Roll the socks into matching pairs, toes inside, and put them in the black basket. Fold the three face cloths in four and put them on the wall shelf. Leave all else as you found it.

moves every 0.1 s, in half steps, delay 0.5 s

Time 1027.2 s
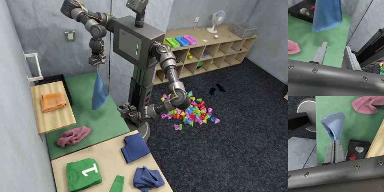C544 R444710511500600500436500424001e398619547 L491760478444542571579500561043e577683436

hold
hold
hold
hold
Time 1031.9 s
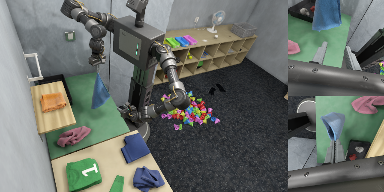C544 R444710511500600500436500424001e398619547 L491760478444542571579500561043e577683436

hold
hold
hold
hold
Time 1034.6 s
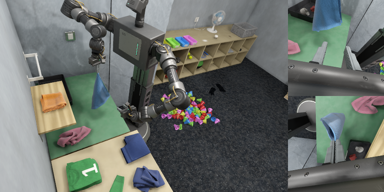C544 R444710511500600500436500424001e398619547 L491760478444542571579500561043e577683436

hold
hold
R500502500500498500500
R498502499500494500500
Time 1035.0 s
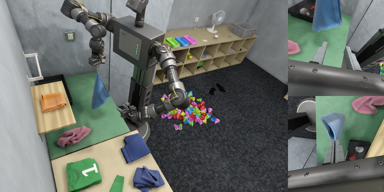C544 R444710511500600500436500424001e398619547 L491760478444542571579500561043e577683436

R498504499500490500500
R498506499500488500500
R496508498500484500500
R496510500500480500500
R494510499500476500500
R495512497500474500500
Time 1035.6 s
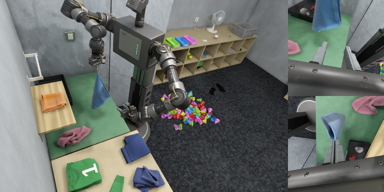C544 R444710511500600500437500422001e398620547 L491760478444542571579500561043e577683436

R495514497500474500500
R495516497500472500500
R495518497500472500500
R495518497500470500500
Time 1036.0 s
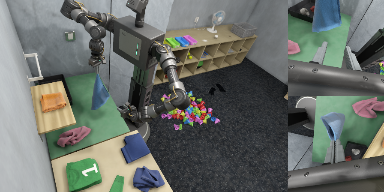C544 R443712510500600500446500416001e398621546 L491760478444542571579500561043e577683436

R495518497500472500500
R495518497500472500500
R495520497500474500500e500506496
R496522498500476500500
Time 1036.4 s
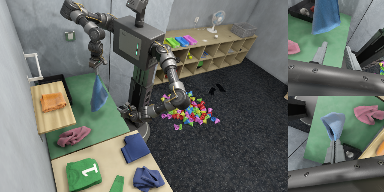C544 R442715510500600500462500407001e397622546 L491760478444542571579500561043e577683436

R496520498500480500500
R496520498500482500500
R496520498500486500500
R498520499500492500500
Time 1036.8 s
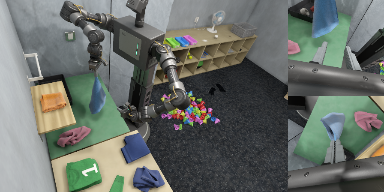C544 R441718509500600500481500402001e397625545 L491760478444542571579500561043e577683436

R502520501498496499500
R504520502
R508522506
R512524508
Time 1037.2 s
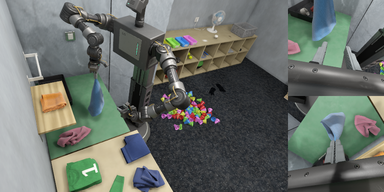C544 R440723509500600500496500400001e397627543 L491760478444542571579500561043e577683436

R518524508
R521524507
R523526508
R524528511
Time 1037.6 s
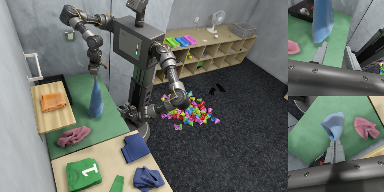C544 R440727508500600500500500400001e396630542 L491760478444542571579500561043e577683436

R522526510
R522526510
R522526510
R524526511
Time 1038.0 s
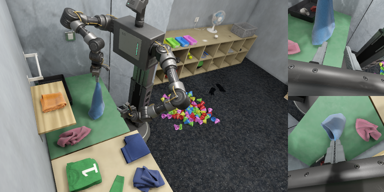C544 R443732510500600500500500400001e397634539 L491760478444542571579500561043e577683436

R524528511e522514482
R524528511e525516481
R524528511e522520482
R525528512e515528483
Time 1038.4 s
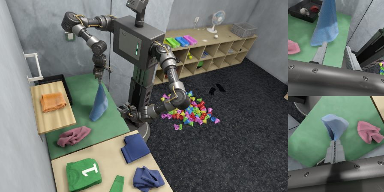C544 R448737512500600500500500400001e400638536 L491760478444542571579500561043e577683436

R524526511
R520522509
R515516507
R509510504
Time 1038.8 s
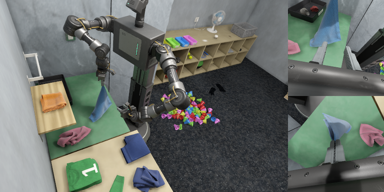C544 R452743514500600500500500400001e403642532 L491760478444542571579500561043e577683436

R505506503
hold
hold
hold
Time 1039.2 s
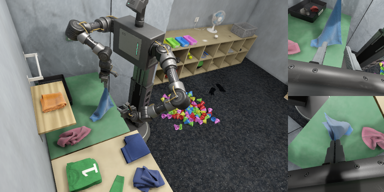C544 R457748516500600500500500400001e407647529 L491760478444542571579500561043e577683436

hold
hold
hold
hold
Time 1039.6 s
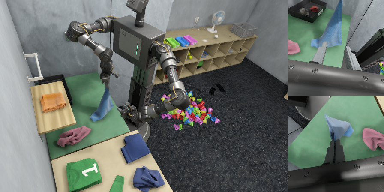C544 R458750516500600500500500400001e408648528 L491760478444542571579500561043e577683436

hold
hold
hold
hold
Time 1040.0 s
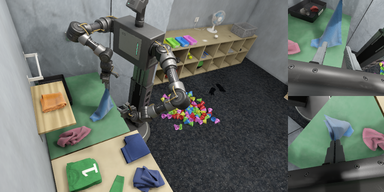C544 R458750516500600500500500400001e408648528 L491760478444542571579500561043e577683436

hold
hold
hold
hold
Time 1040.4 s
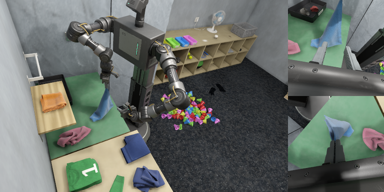C544 R458750516500600500500500400001e408648528 L491760478444542571579500561043e577683436

hold
hold
hold
hold
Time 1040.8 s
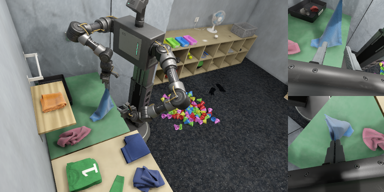C544 R458750516500600500500500400001e408648528 L491760478444542571579500561043e577683436

hold
hold
hold
hold
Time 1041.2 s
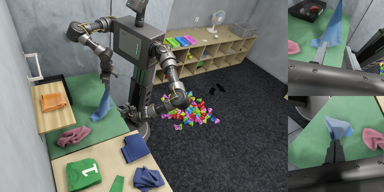C544 R458750516500600500500500400001e408648528 L491760478444542571579500561043e577683436

hold
hold
hold
R498496499
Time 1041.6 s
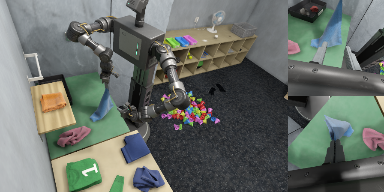C544 R458750516500600500500500400001e408648528 L491760478444542571579500561043e577683436

R495490497500502500500 L500502500502498501500
R491482496500504500500 L500504500503496504500
R487478494502504501500 L502506501503494504500
R484470492502506501500 L501506503502492505500
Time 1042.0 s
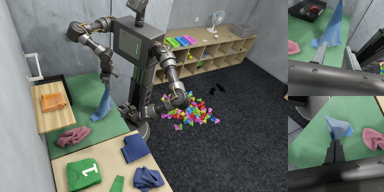C544 R458750516500600500500500400001e408648528 L491760478444542571579500561043e577683436

R480464491500508500500 L501506503504490506500
R478460490500510500500 L501508503506490507500
R475458488500512500500 L500508500506490507497
R474456486500512500500 L500510500505488509500
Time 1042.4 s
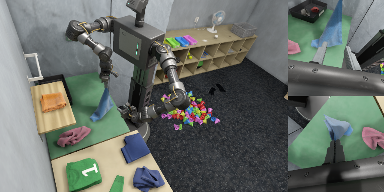C544 R457747516500600500498500400001e407647529 L491761478442541571578501563043e578684436

R474452486500512500500 L500510500507486510500
R475454486500514500500 L500510500507486510500
R477454487500514500500 L500508500507488510500
R477458487500514500500e492464523 L500510500505488509500
